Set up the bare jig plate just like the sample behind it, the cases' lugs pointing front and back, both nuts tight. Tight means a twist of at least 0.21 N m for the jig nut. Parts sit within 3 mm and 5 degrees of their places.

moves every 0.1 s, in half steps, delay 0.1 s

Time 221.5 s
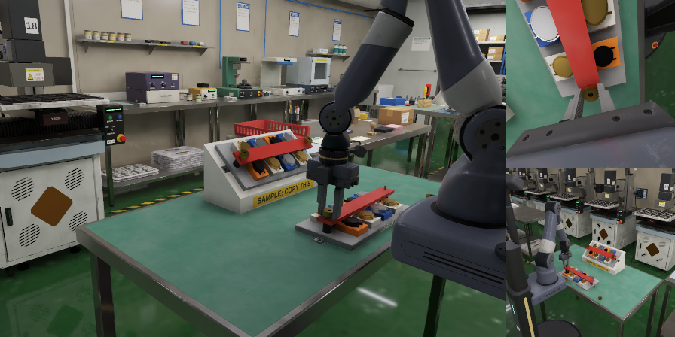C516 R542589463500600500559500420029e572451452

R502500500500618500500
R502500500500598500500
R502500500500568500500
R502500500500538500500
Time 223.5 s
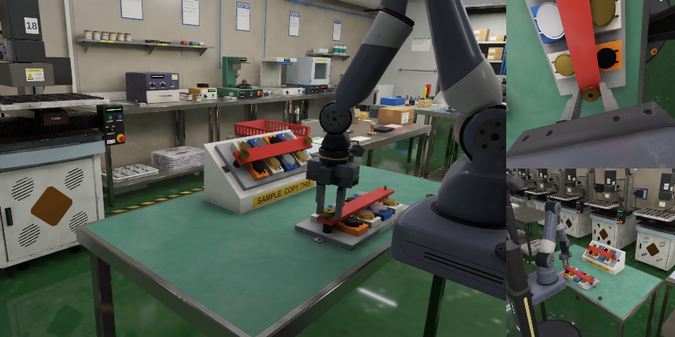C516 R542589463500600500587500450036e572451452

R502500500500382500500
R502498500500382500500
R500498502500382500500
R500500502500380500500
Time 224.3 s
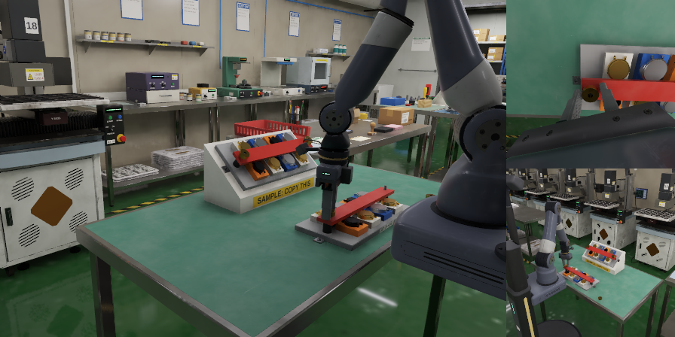C516 R541589463500600500521500598036e572451452

R502500499500380500500
R502500499500382500500
R500500500500382500500
R500498500502382500500
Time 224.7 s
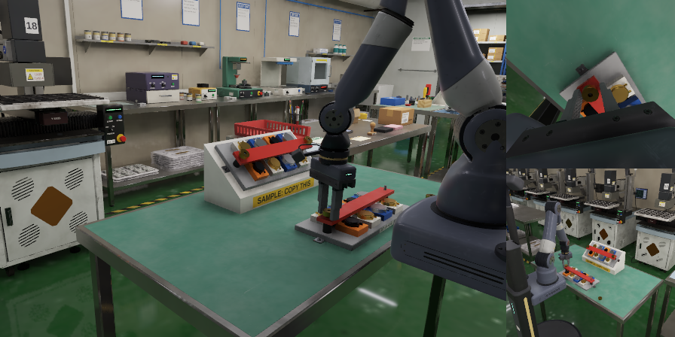C516 R541589463500600500446500584036e572451452

R502498500502382500500
R502500499500380500500
R502500500500380500500
R502500500500380500500
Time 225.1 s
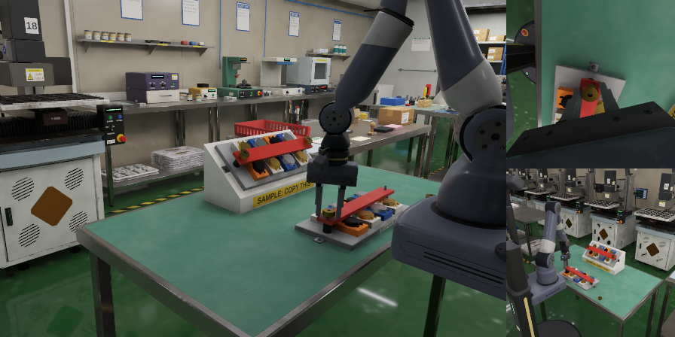C516 R541589463500600500401500511036e572451452

R502498500500382500500
R502498499500388500500
R502500500500414500500
R504500501500446500482
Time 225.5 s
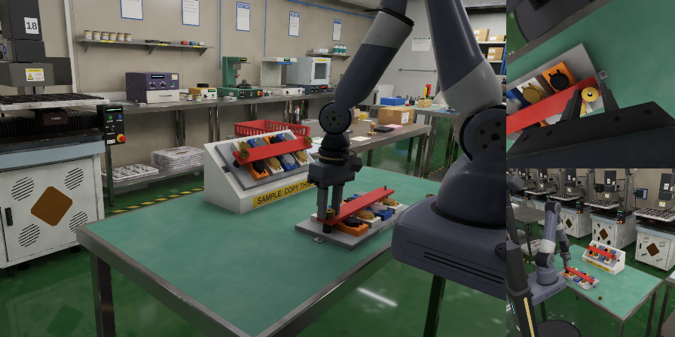C516 R541589462500600500426500433036e572451452

R502500500500476500500
hold
hold
R500498500500504500500
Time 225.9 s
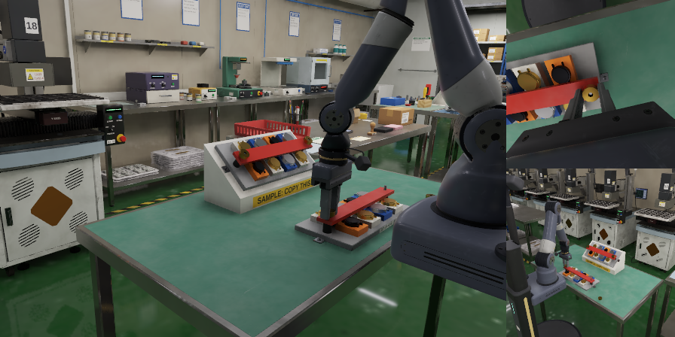C516 R542589463500600500438500422029e571451452

R500500500500530500500
R500500500500562502500
R500500500500592500500
R500500500500610500500
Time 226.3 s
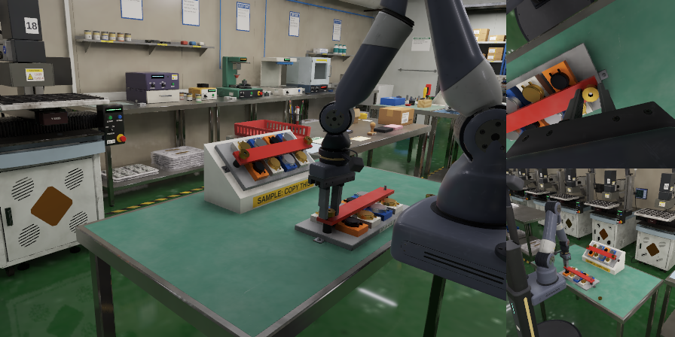C516 R542589463500600500411500454029e571451452

R500500500500618500500
R500500502500618500500
R500500502500620500500
R500500502500618500500
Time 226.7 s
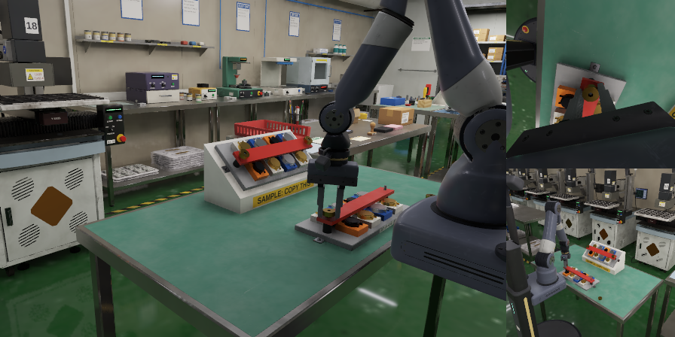C516 R542589463500600500404500528029e571451452

R500500502500620500500
R500500502500620500500
R500500502500620500500
R500500502500618500500
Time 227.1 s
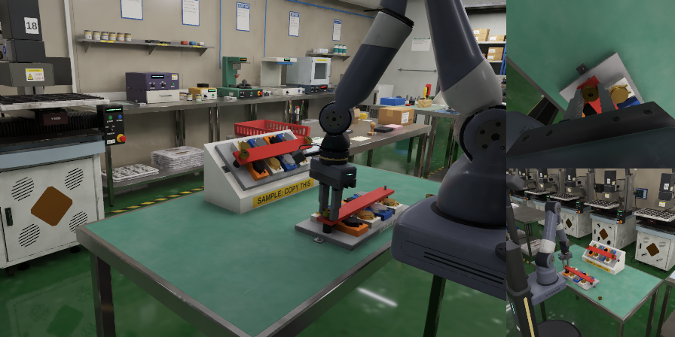C516 R542589463500600500463500593029e571451452

R501500502500618500500
R501500502500618500500
R501500502500618500500
R501500502500618500500
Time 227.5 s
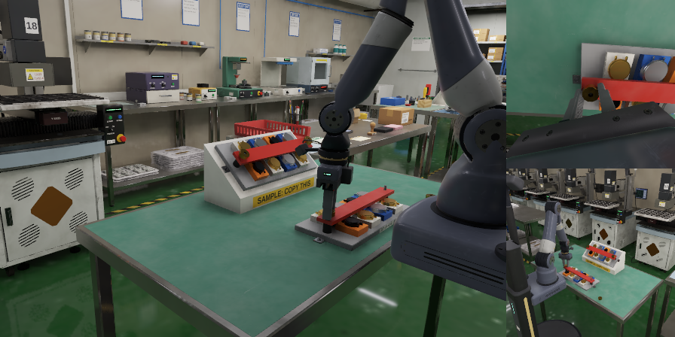C516 R542589463500600500548500588029e571451452

R501500502500620500500
R501500502500618500500
R501500502500620500500
R501500502500620500500
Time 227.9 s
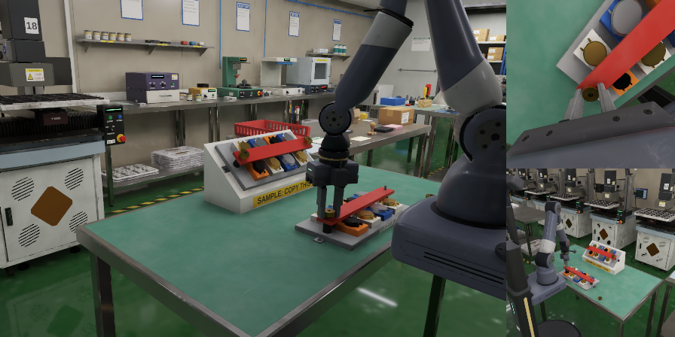C516 R542589463500600500600500507029e571451452

R502500500500620500500
R502500500500618500500
R502500500500618500500
R502500500500618500500
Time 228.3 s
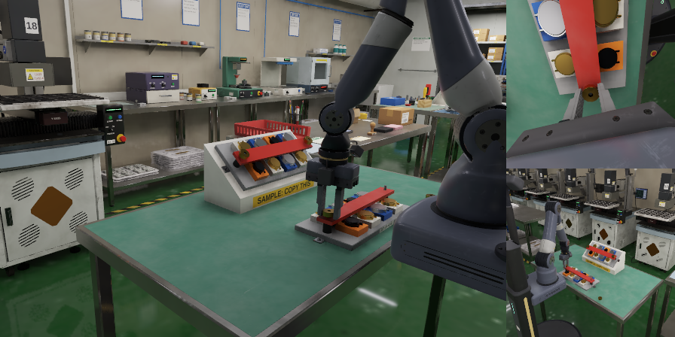C516 R542589463500600500575500434029e571451452

R502500500500618500500
R502500500500614500500
R502500500500586500500
R502498500500550500500
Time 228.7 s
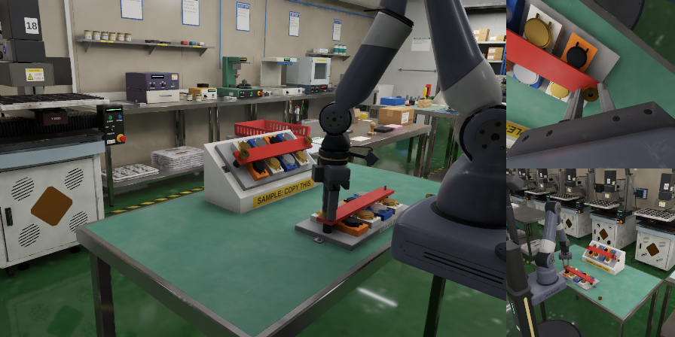C516 R542589463500600500501500400029e571451452

R502498500500524500500
hold
hold
hold
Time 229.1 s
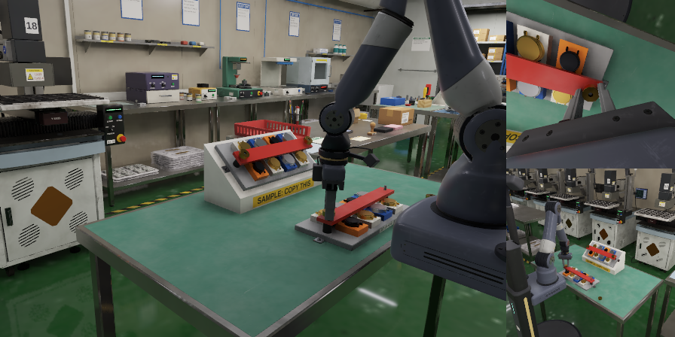C516 R542589463500600500485500401029e571451452

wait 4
R502498500500500500510
R502498500500500500507
hold
hold
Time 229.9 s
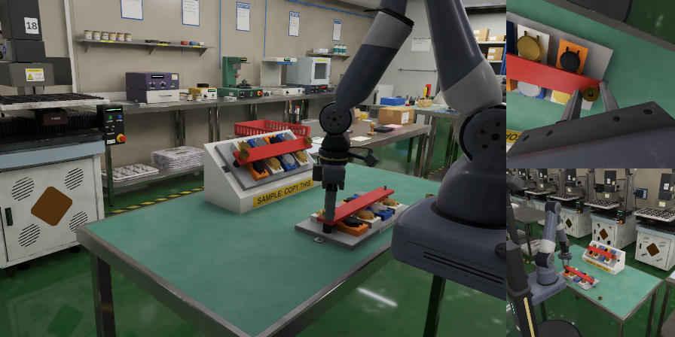C516 R542589463500600500485500401036e571451452

R502498500500482500500
R502498500500454500500
R502500500500424500500
R502500500500398500500
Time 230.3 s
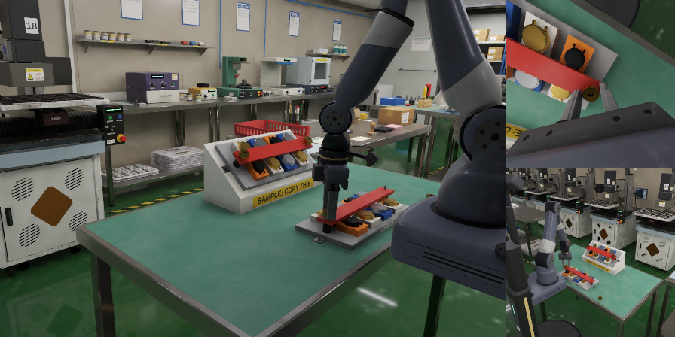C516 R542589463500600500508500400036e572451452

R502500500500386500500
R502500500500382500500
R501500502500380500500
R501498502500382500500
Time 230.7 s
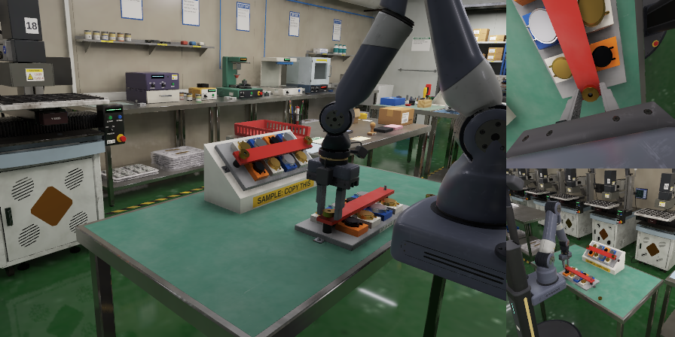C516 R542589463500600500580500440036e571451452

R501498502500380500500
R502498500500380500500
R500500500500380500500
R500500500500382500500
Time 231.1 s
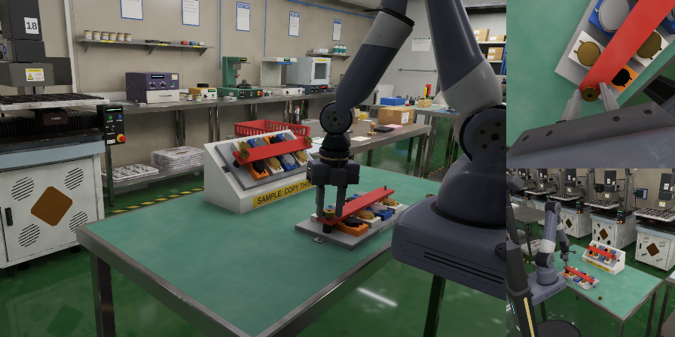C516 R542589463500600500597500525036e572451452

R500500500500382500500
R500498500500380500500
R500498500500382500500
R500500500500384500500
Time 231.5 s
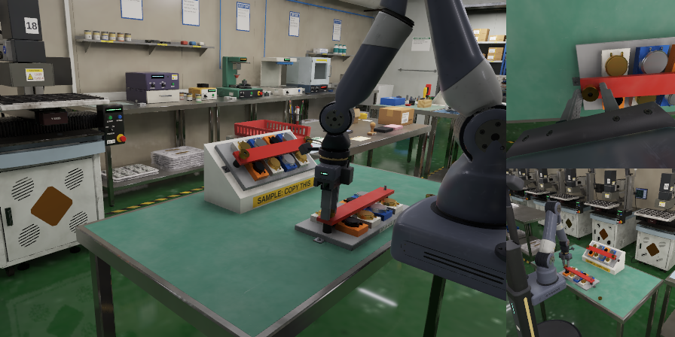C516 R542589463500600500541500591036e572451452

R502500500500380500500
R502500500500380500500
R502498500500380500500
R500498500502380500500
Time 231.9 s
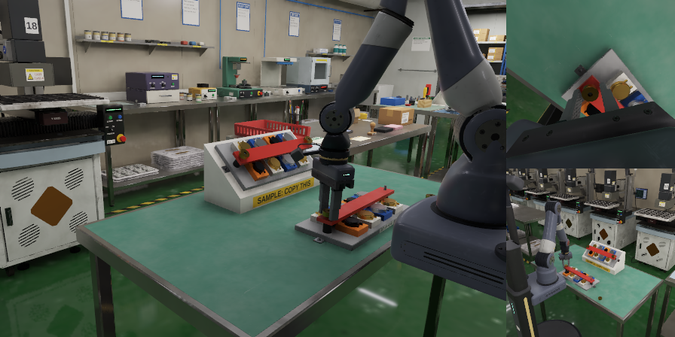C516 R542589463500600500455500589036e571451452

R500500498502382500500
R502500499500382500500
R502500500500382500500
R502498500500380500500
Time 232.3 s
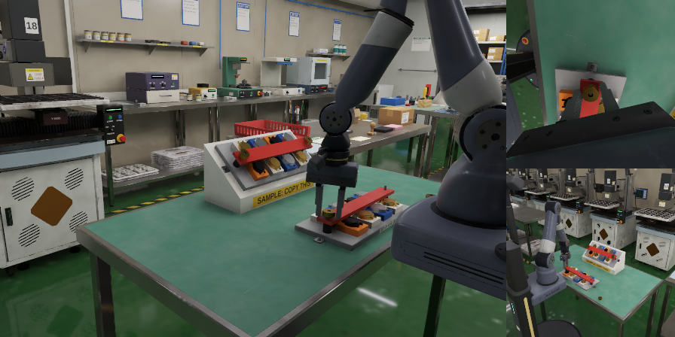C516 R542589463499600500402500522036e571451452

R502498499500382500500
R502500500500382500500
R504500501502400500500
R502500500500432500500
